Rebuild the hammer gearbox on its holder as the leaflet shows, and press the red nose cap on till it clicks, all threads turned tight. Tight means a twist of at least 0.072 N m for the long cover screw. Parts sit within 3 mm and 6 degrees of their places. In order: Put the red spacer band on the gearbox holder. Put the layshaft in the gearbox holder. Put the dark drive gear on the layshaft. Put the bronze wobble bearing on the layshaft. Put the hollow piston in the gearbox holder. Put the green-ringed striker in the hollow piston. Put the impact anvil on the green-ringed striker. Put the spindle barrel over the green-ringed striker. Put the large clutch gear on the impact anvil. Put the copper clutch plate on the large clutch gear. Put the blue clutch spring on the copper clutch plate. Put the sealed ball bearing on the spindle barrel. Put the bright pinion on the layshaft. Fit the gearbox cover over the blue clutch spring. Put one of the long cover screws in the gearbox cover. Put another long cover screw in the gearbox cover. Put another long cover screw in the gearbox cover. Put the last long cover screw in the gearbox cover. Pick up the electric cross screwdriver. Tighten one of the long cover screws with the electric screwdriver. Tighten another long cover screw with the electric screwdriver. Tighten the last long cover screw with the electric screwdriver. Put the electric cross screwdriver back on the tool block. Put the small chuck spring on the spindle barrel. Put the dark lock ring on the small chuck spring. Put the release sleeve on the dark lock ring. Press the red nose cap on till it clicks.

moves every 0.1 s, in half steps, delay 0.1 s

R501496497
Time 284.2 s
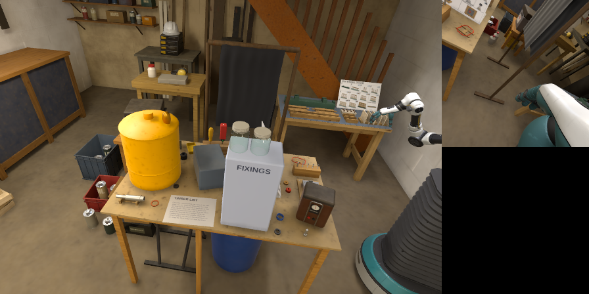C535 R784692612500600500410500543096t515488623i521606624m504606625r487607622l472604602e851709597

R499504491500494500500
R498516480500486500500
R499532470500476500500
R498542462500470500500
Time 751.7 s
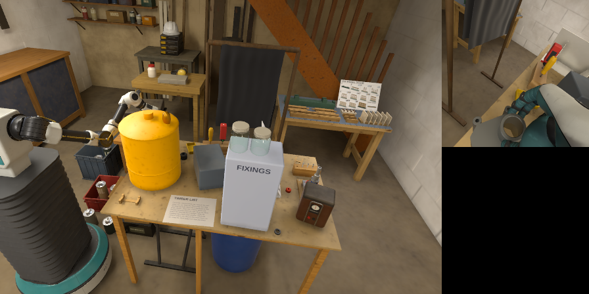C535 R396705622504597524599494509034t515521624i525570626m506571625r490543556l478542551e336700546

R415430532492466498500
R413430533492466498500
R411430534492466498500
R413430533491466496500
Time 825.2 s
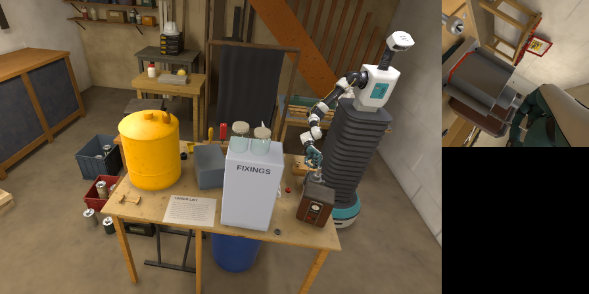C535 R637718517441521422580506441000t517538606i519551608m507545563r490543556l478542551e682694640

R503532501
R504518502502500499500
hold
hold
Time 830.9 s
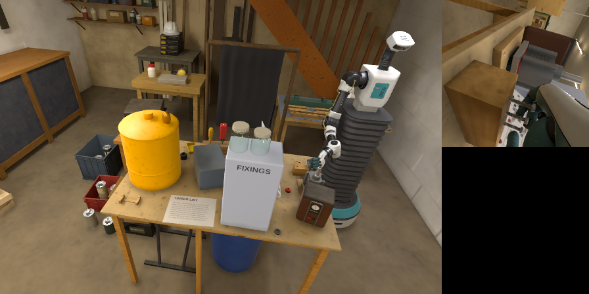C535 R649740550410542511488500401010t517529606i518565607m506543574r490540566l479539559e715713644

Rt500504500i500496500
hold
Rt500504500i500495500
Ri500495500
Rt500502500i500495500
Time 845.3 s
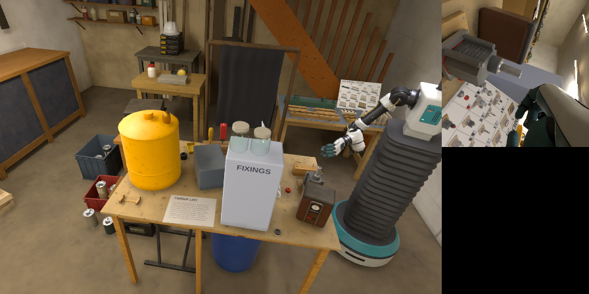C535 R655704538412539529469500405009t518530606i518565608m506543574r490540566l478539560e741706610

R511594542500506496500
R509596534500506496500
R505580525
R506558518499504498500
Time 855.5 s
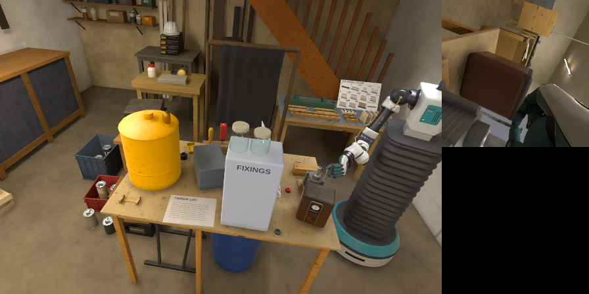C535 R653714501407537499502503400000t518537606i519551608m507545563r490543556l478542551e747711582

R502538499
R503538501
R503536501
R503532501
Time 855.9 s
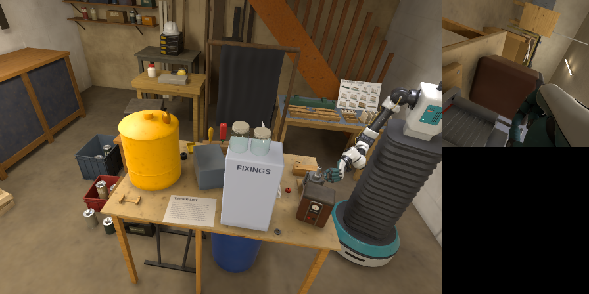C535 R653722501407537499502503400000t518537606i519551608m507545563r490543556l478542551e748711583

R503518501500500500500
R503506501
hold
hold
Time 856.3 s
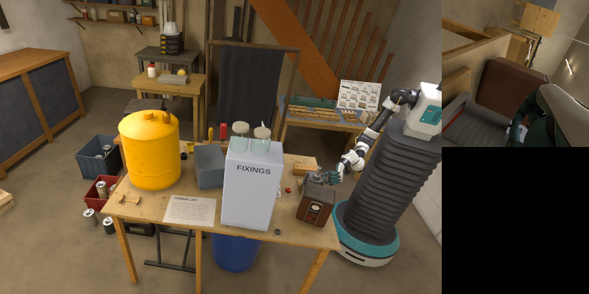C535 R653726501407538499502503400000t518537606i519551608m507545563r490543556l478542551e749712583

Ri501493495
Rt500502499i501496498
Rt500501500i500500501
Rt500498500i500502500
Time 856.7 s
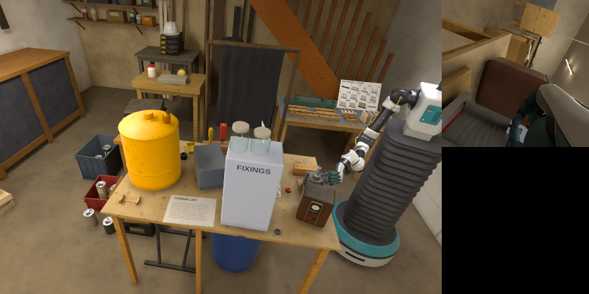C535 R653726501407538499502503400000t518537606i519551608m507545563r490543556l478542551e749712583

Rt500495500i499505500
Rt500490500i498513499m500499503r500499502l500499501
Rt500492500i499511500m500499506r500500504l501498505
Rt500498500r500499505l500499503
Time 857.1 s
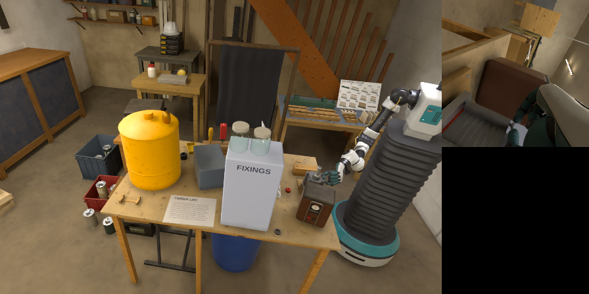C535 R653726501407538499502503400007t518530606i518560608m507544565r490543557l478541552e749712583

Rm499500506r500497505l501499505
R502484499m499500505r500497504l500499504
R502464499m500500504r500498503
R502440499m500500503r500500502l500499502
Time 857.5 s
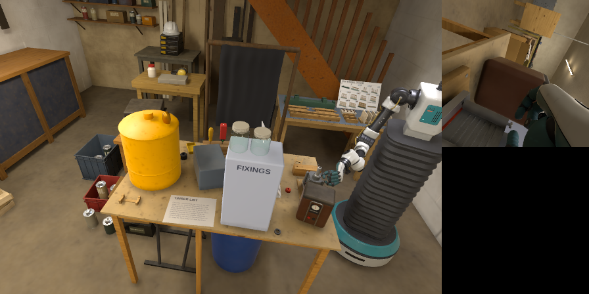C535 R653724501407537499502503400009t518530606i518564608m506544572r490540563l478539558e749711583

R503428501r500500502
R503420501l501500501
R503418501r500501501
R506436515500502500500
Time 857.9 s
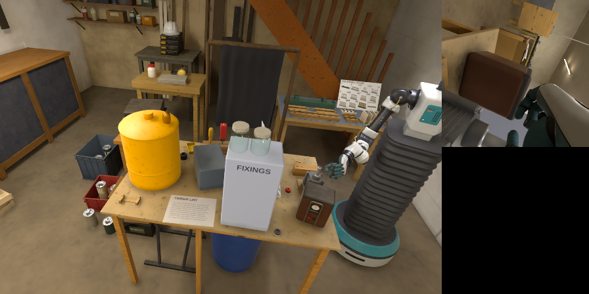C535 R653710501407537499503503400009t518530606i518564608m506543574r490540565l479539559e746710582

R514472538499506498500
R520512565499508498500
R524534579499510498500
R524544583499512498500
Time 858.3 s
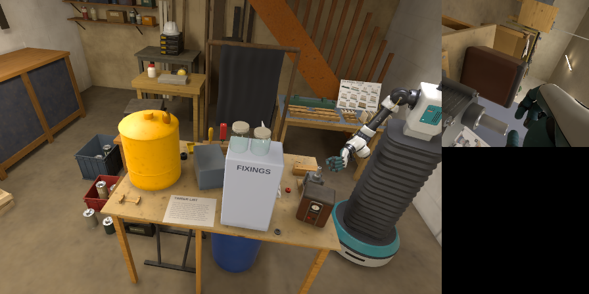C535 R655707510408538502499502400009t518530606i518564608m506543574r490540566l479539559e745710589

R524548583499512498500
R524550583499510498500
R524550583499510498500
R523550582499512498500
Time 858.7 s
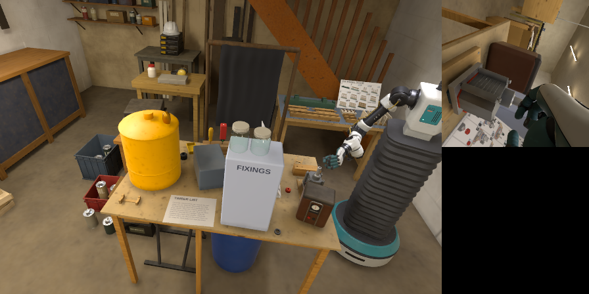C535 R660718528409540509491501400009t518530606i518564608m506543574r490540566l479539559e748709610

R523550582499512498500
R521544574499510498500
R518534557499508498500
R511520533
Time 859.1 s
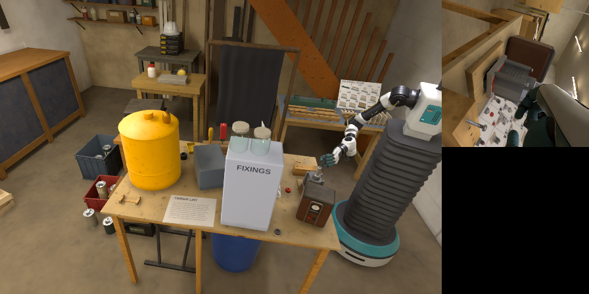C535 R664728545410542515484500401009t518530606i518564608m506543574r490540566l479539559e750703628

R505508513
hold
hold
R501498497
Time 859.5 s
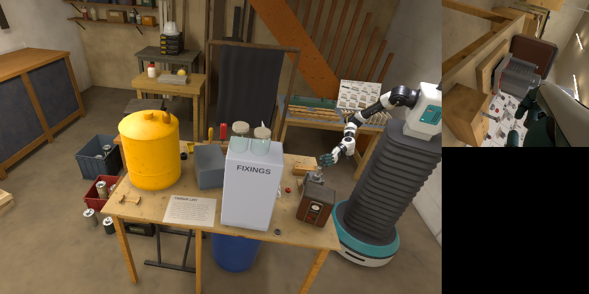C535 R665730548411542516483500402009t518530606i518564608m506543574r490540566l479539559e750700633

hold
R501506497t500499500
R500518496
R498528497
R500532496499500498500
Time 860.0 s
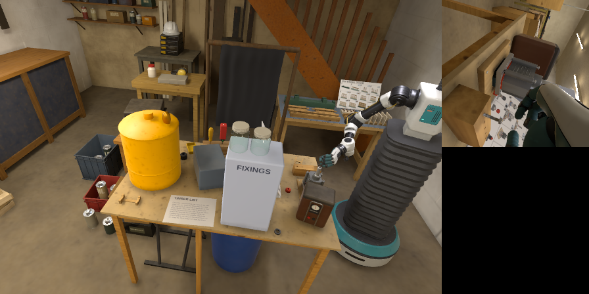C535 R665732548411542516482500402009t518530606i518564608m506543574r490540566l479539559e751701632

R500530496
R501528497
R499518498
R502508499
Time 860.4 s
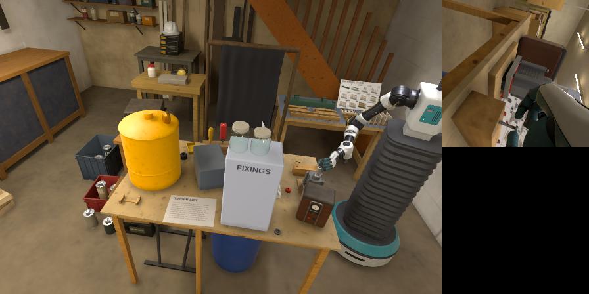C535 R665739548411543516482500402009t518529606i518564608m506543574r490540566l479539559e753703629

hold
hold
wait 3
R500498496
hold
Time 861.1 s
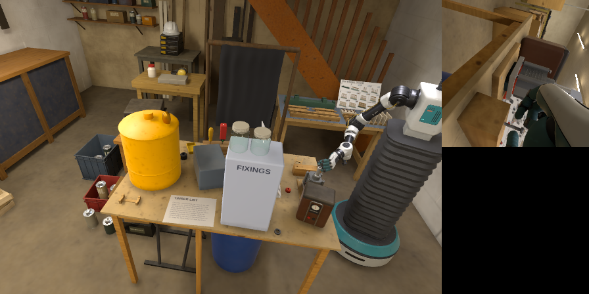C535 R665740548411543516482500402009t518529606i518564608m506543574r490540566l479539559e753703629

hold
hold
Rt500505500i500495500
hold
Ri500494500
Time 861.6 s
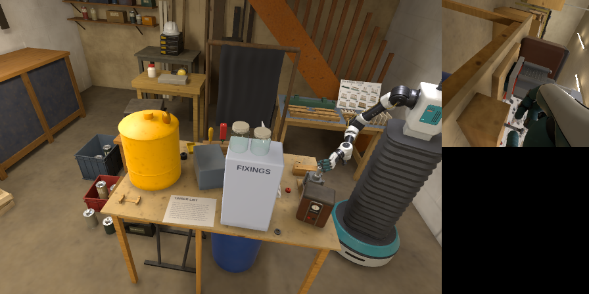C535 R665740548411543516482500402008t518530606i518563608m506543574r490540566l479539559e753704629

Rt500502500i501494500
Ri501494500
Rt500497500i501494499
Rt500499500i500498499
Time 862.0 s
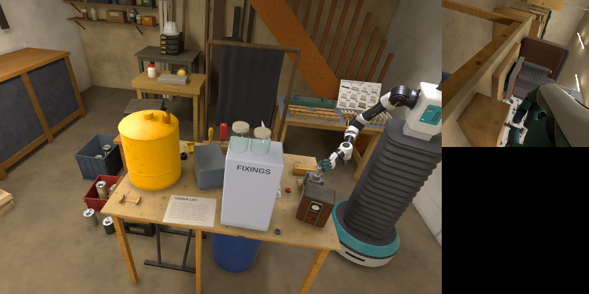C535 R665740548411543516482500402000t518535607i519556609m506543574r490540566l479539559e753704629

Rt500503499i500497498m500500499r500500499l500500499
Rt500504500i500498500m500501500r500500501l500500501
Rt500505500m500500501r500500501
Rt500504500m500500501
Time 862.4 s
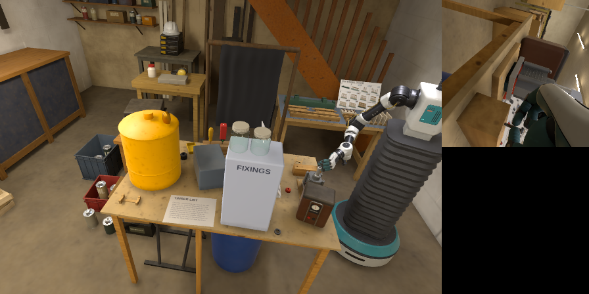C535 R665740548411543516482500402000t518536606i519552607m506544574r490540565l479539559e753704629

Rt500504500
Rt500501499i500498499r500500499l500500499
Rt500503498i501495497m500500497r500500497l500500497
Rt501504497i502494496
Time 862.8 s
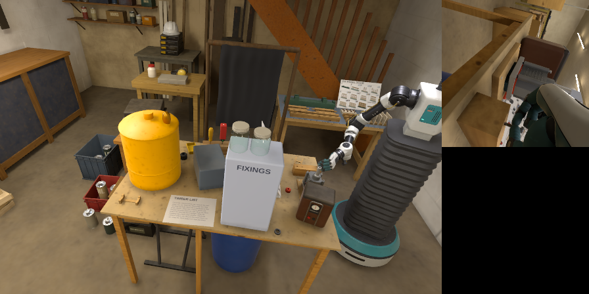C535 R665740548411543516482500402000t518538607i519552608m506543574r490540566l479539560e753704629

Ri501494496m500500497r500500497l501500497
R501490497t501506497i501494496m500500497r500500497l501501497
R501478497m500500497r500500497
R501464497m500500497r500500497l500500498
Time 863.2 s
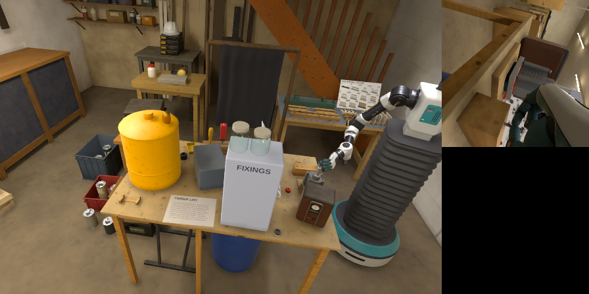C535 R665740548411543516482500402000t518538606i519551608m506544571r490540562l479540556e753704629

R502456499t500506497m500500497r500500497l500500498
R502456499
R502460496m500500497r500501497l500501498
R501470497
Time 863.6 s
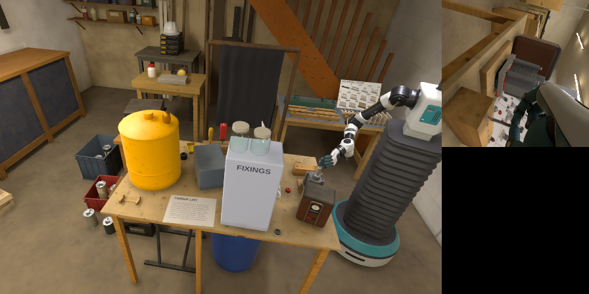C535 R665732548411543516482499402000t518538607i520551608m506544567r491540559l479540553e750701631

Rm500500497l500501498
Rm500501498r499501499
hold
hold
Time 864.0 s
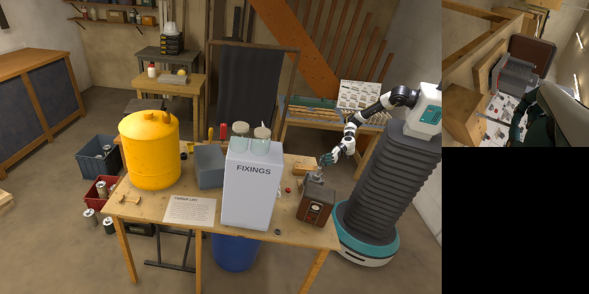C535 R665729548411543516482500402000t518538607i520551608m506544563r490542556l478541551e749700632

R501476497r500502499l500501500
R502452496
R504440491496500500500
R501440483491502501500
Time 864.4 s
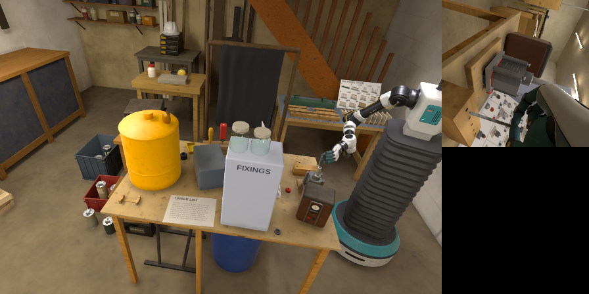C535 R665723547411543516482499402000t518538607i520551608m506545563r490543556l478542551e747698633

R481444483490506503500
R455452492493510504500
R425472507498516504500
R406486521503520505500
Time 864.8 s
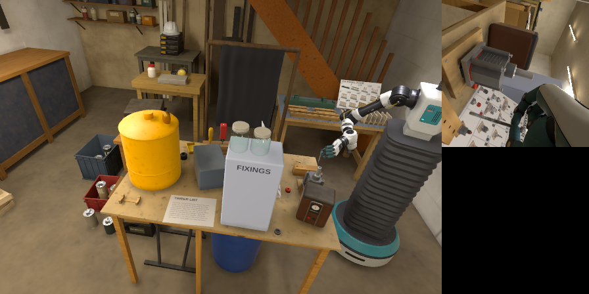C535 R659713546411542517478493403000t518538607i520551608m506545563r490543556l478542551e739695633

R397490531506524506500
R399484537506526506500
R405476543506526506500
R409472547503526505500
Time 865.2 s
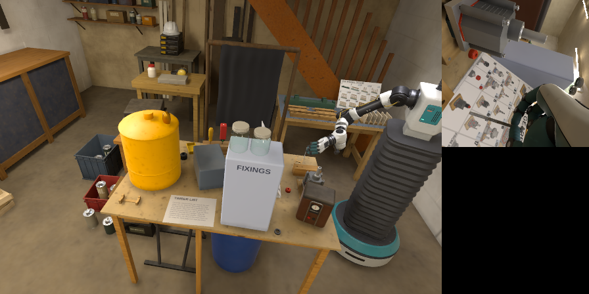C535 R637710553414538534461495408000t518538607i520551608m506545563r490543556l478542551e729692627

R411466553501526506500
R414462556501526506500
R419458560500526504500
R424456564499526505500
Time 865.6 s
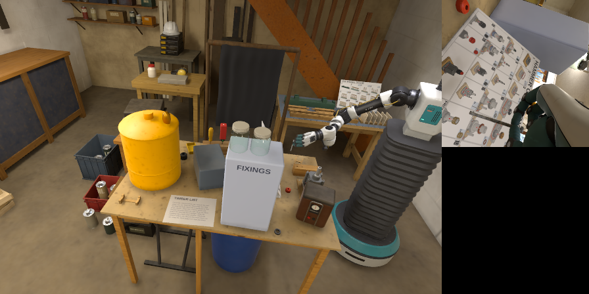C535 R619704565421535550445494417000t518538607i520551608m506545563r490543556l478542551e721687623

R429452568497528507500
R435450571497528507500
R442448574497528507500t502506497
R447446578496528505500
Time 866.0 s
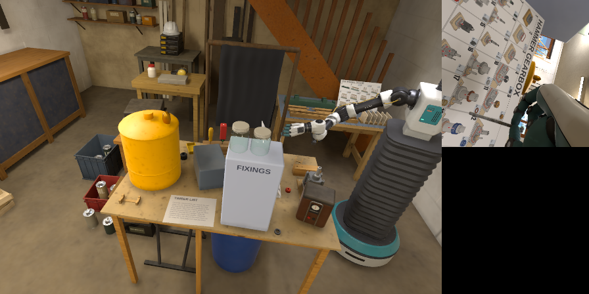C535 R604694580431534564430490429000t518538606i520551608m506545563r490543556l478542551e714681619

R451450583496528505500
R457454588493528504500
R467470597493528504500
R475482603494528501500
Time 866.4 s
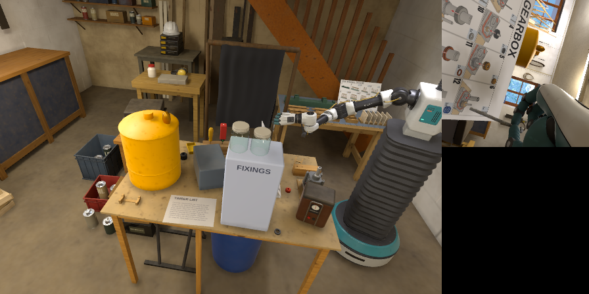C535 R594685598444535575417485445000t518538606i520551608m506545563r490543556l478542551e709674617

R485506604495524499500
R495524601496522498500
R506538599498518497500
R511542593498516497500
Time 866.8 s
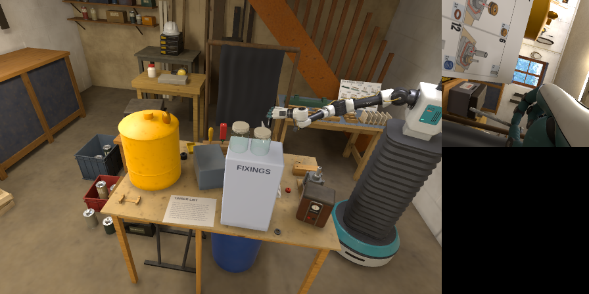C535 R590688620458539582409485461000t518538606i520551608m506545563r490543556l478542551e707670619

R512534579498514497500
R511526558499510498500
R508512530
hold
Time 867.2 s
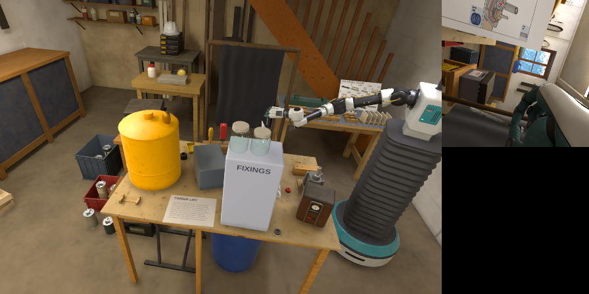C535 R592696635466540585406486469000t518538606i520551608m506545563r490543556l478542551e708668623

R506494499
hold
hold
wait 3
R508494498
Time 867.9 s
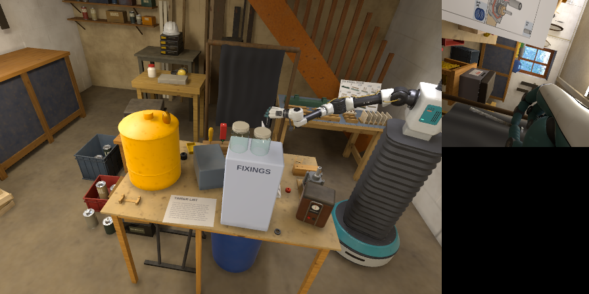C535 R592696636466540585406486469000t518538606i520551608m506545563r490543556l478542551e708668624

hold
hold
R505494501
hold
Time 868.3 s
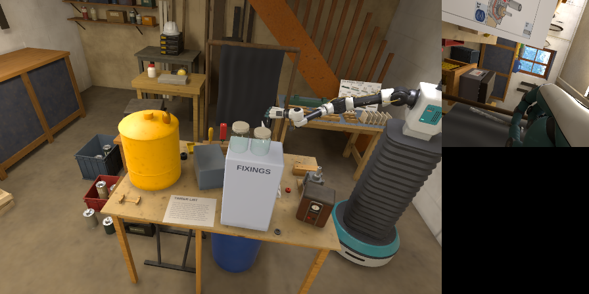C535 R593696635466540585406486469000t518538606i520551608m506545563r490543556l478542551e709668625

hold
B501500500
B503502498
B505504496
